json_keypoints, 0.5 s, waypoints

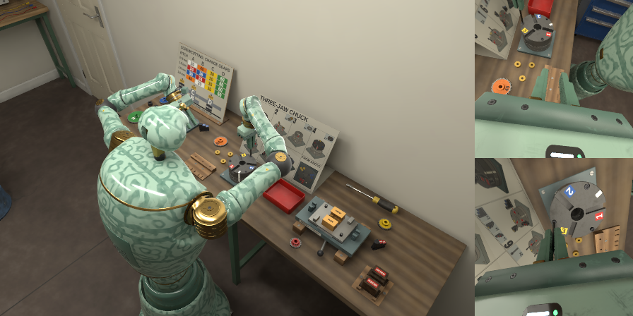R 530 4 157, 0 0 -100, -100 9 0, 5. L 396 230 231, 0 -71 -70, -100 0 0, 22. Base. Camera -298 -771 1212, 49 51 -71, 70 -72 -3
{"right": {"points": [529.6, 3.7, 276.9, 541.8, 3.0, 156.9, 517.3, 5.2, 156.9]}, "left": {"points": [396.1, 315.5, 315.6, 375.7, 230.0, 231.4, 417.3, 230.2, 231.4]}, "base": [0.0, 0.0, 0.000]}

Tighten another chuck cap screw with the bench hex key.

{"right": {"points": [531.1, 3.9, 279.5, 536.1, 13.5, 159.5, 526.4, -4.5, 159.4]}, "left": {"points": [395.3, 315.6, 314.4, 375.1, 229.7, 230.6, 416.7, 229.8, 230.7]}, "base": [0.0, 0.3, 0.000]}
